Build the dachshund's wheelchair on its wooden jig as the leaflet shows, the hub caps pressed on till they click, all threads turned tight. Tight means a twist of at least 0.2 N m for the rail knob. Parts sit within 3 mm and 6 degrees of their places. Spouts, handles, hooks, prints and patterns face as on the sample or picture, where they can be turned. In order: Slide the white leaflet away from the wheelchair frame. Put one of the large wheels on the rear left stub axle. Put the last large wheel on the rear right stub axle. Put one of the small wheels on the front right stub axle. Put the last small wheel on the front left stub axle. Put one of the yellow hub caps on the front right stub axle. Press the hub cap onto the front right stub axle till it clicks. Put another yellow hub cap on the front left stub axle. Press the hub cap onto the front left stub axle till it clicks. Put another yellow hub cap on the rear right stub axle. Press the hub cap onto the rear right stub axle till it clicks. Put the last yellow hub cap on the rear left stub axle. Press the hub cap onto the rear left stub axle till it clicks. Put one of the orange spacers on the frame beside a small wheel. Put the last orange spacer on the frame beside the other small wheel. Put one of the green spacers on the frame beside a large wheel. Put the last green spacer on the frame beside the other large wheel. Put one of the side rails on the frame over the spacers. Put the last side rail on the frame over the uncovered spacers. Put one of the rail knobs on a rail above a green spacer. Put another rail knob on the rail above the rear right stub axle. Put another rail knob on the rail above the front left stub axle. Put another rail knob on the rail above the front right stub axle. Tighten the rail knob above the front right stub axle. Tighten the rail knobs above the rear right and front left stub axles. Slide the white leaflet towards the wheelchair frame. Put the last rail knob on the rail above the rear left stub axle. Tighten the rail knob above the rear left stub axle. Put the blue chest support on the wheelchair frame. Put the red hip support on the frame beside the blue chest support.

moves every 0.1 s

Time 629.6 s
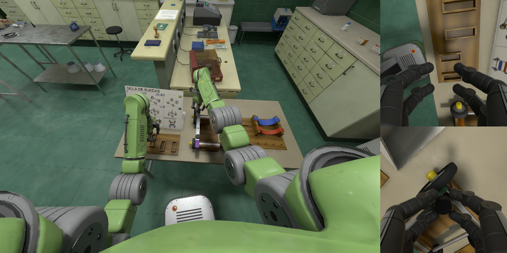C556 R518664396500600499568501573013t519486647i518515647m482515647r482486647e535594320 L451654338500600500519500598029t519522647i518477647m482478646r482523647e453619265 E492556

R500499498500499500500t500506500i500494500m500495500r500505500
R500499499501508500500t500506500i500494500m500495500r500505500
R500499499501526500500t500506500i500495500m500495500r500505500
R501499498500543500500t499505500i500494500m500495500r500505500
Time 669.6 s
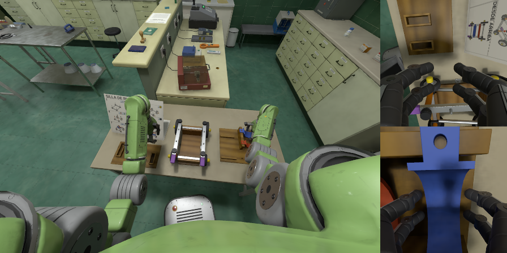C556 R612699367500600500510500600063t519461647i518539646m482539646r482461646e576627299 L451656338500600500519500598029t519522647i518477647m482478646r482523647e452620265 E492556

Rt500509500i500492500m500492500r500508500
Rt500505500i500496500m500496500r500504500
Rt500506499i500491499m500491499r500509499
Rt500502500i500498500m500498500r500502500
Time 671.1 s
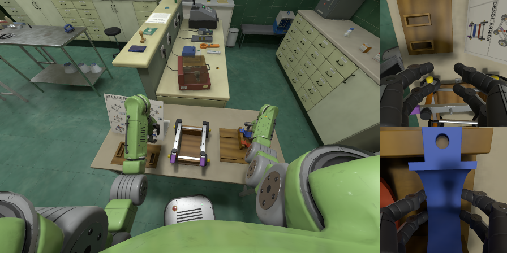C556 R612699366500600500510500600045t519470646i518531646m482531646r482469646e576627299 L451656338500600500519500598029t519522647i518477647m482478646r482523647e452620265 E492556

R498490499
R496481498
R487469496
R477462493
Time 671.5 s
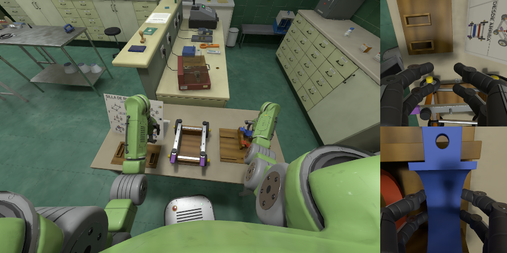C556 R610692366500600501510499600045t519470646i518531646m482531646r482469646e574629296 L451656338500600500519500598029t519522647i518477647m482478646r482523647e452620265 E492556

R468459492
R461460491499500500500
R457462491
R455466491499500500500
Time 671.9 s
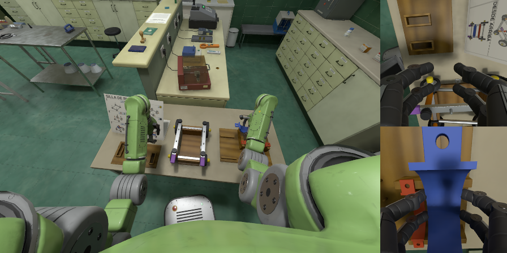C556 R595674362501600501510499600045t519470646i518531646m482531646r482469646e567631292 L451656338500600500519500598029t519522647i518477647m482478646r482523647e452620265 E492556

R453469491
R451472490499500500500
R449475489
R448478488
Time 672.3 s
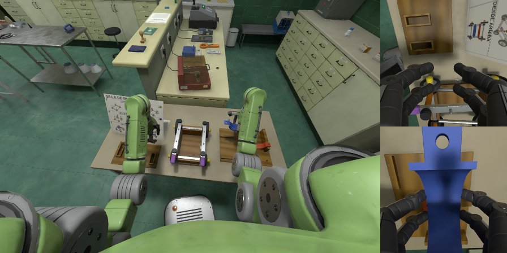C556 R574662358502600501510499600045t519470646i518531646m482531646r482469646e558628287 L451656338500600500519500598029t519522647i518477647m482478646r482523647e452620265 E492556

R448482487
R447485486
R446488486
R446491486
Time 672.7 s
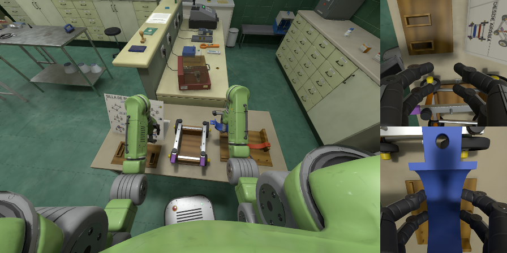C556 R551656353502600500510499600045t519470646i518531646m482531646r482469646e551621281 L451656338500600500519500598029t519522647i518477647m482478646r482523647e453620266 E492556

R446496485
R446500485
R446505484
R448511483
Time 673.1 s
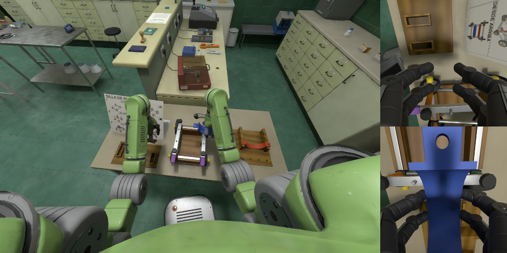C556 R528656346502600500510500600045t519470646i518531646m482531646r482469646e544621277 L451656338500600500519500598029t519522647i518477647m482478646r482523647e453620266 E492556

R451517482500500502500
R454523481
R461528482
R470531484
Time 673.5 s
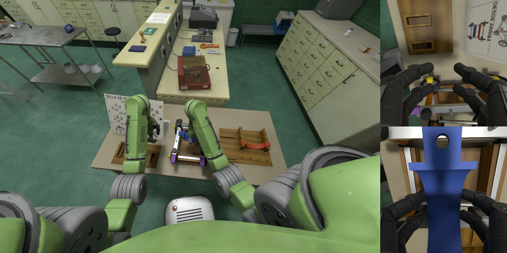C556 R508665339501600500510500599045t519470646i518531646m482531646r482469646e540630274 L451656338500600500519500598029t519522647i518477647m482478646r482523647e453620266 E492556

R482526488
R492518493
R498509497
hold
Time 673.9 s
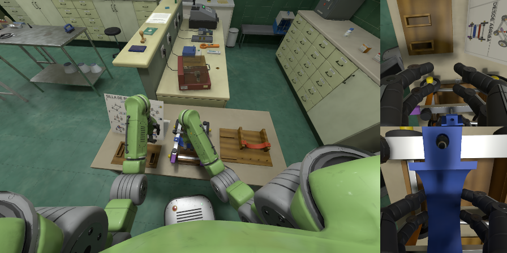C556 R502674335501600500510500600045t519470646i518531646m482531646r482469646e539636272 L451656338500600500519500598029t519522647i518477647m482478646r482523647e453620265 E492556

R501500499500500501500
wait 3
R500499499
hold
R501499499
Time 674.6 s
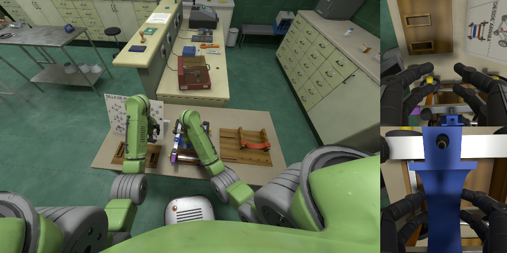C556 R502674335500600500510500600045t519470646i518531646m482531646r482469646e539636272 L451656338500600500519500598029t519522647i518477647m482478646r482523647e453620265 E492556

hold
hold
hold
R500500499
R500502499
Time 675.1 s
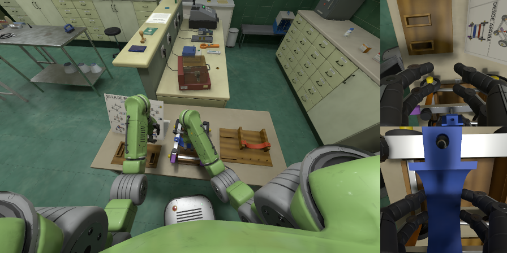C556 R503675336500600500510500600045t519470646i518531646m482531646r482469646e539636272 L451656338500600500519500598029t519522647i518477647m482478646r482523647e453620265 E492556

R500502499
R500502499
R501503499501500500500
R501503499
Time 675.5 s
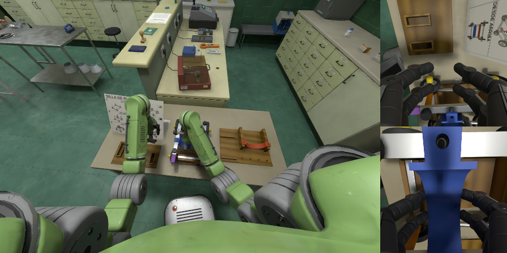C556 R503676335500600501510499600045t519470646i518531646m482531646r482469646e539637272 L451656338500600500519500598029t519522647i518477647m482478646r482523647e453620265 E492556

R500504499
R500505499
R500504499
R500504499
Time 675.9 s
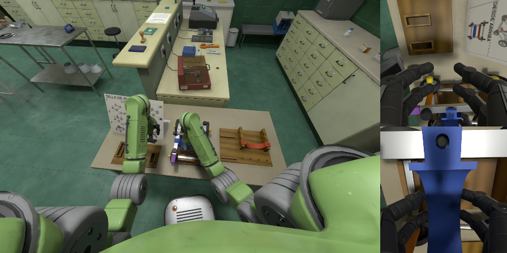C556 R502678335500600501510499600045t519470646i518531646m482531646r482469646e540638271 L451656338500600500519500598029t519522647i518477647m482478646r482523647e453620265 E492556

R501504499
R501504499
R500503499
R500501499
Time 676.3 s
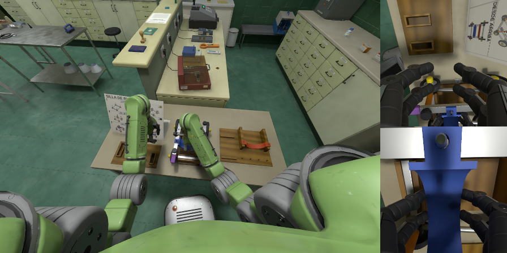C556 R502680336500600501510499600045t519470646i518531646m482531646r482469646e540638271 L451656338500600500519500598029t519522647i518477647m482478646r482523647e453620266 E492556

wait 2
Rt500509498i500486497m500486497r500513497
Rt500501500i500499500m500499500r500501500
Rt500499500i500501500m500501500r500499500
Rt500499500i500501500m500501500r500499500
Rt500498500i500502500m500502500r500498500
Rt500498500i500502500m500502500r500498500
Rt500494500i500506500m500506500r500494500
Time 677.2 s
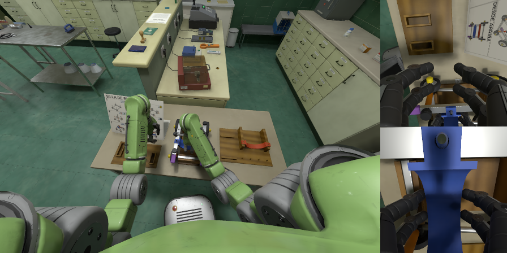C556 R503680335500600501510499600052t519467646i518534646m482534646r482466646e540639271 L451656338500600500519500598029t519522647i518477647m482478646r482523647e453620266 E492556

Ri500504500m500505500
hold
hold
R501494499
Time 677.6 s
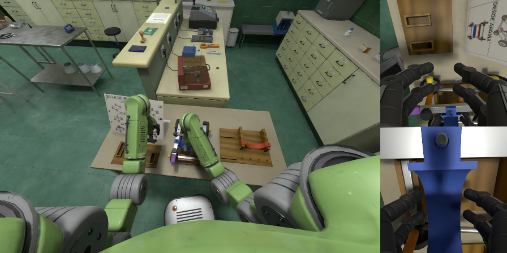C556 R502680335500600501510499600060t519462646i518538646m482538646r482462646e540639271 L451656338500600500519500598029t519522647i518477647m482478646r482523647e453620265 E492556

R501485499
R500479499
R500476499
R500481499
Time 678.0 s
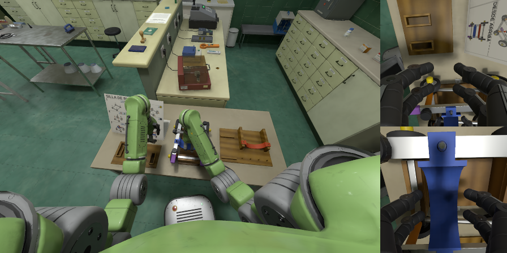C556 R503672335500600501510499599060t519461646i518538646m482539646r482461646e539635272 L451656338500600500519500598029t519522647i518477647m482478646r482523647e453620265 E492556

R500491499
hold
hold
hold
hold
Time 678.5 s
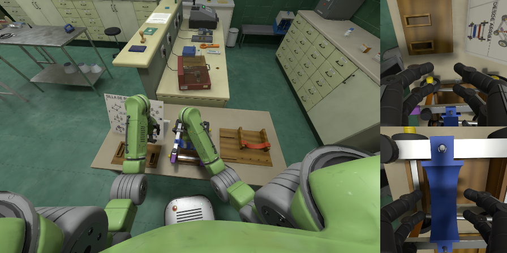C556 R502670335500600501510499600060t519461646i518538646m482539646r482461646e539634272 L451656338500600500519500598029t519522647i518477647m482478646r482523647e453620265 E492556

R505491503t500505500i500495500m500495500r500505500
R511482507
R523479514499500500500t500505500m500495500
R535478521t500505500i500495500m500495500r500505500
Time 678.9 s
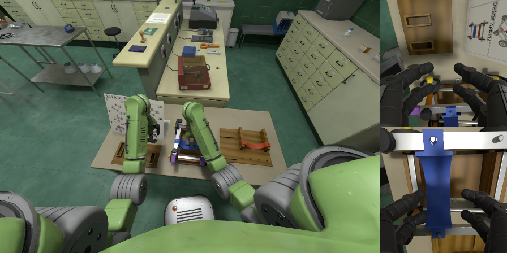C556 R508664339500600500510500600052t519466646i518534646m482534646r482465646e540629275 L451656338500600500519500598029t519522647i518477647m482478646r482523647e453620266 E492556

R543481522499500500500t500501500i500500501m500499500r500501500
R547486520498500501500t500505499i500492499m500492499r500507499
R549490517t500501500i500498500m500498500r500501500
R550494513t500505499i500493498m500494499r500506499
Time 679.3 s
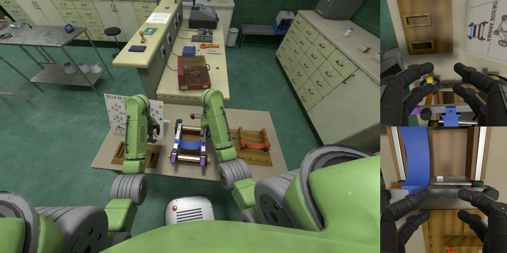C556 R527657349498600498510503599042t519470646i518529646m482529646r482470646e545621279 L451656338500600500519500598029t519522647i518477647m482478646r482523647e453620265 E492556

R552499510499499499500t500499501i500502501m500501501r500500501
R552502508i500502501
R552504505i500503501r500498501
R552507502m500501500
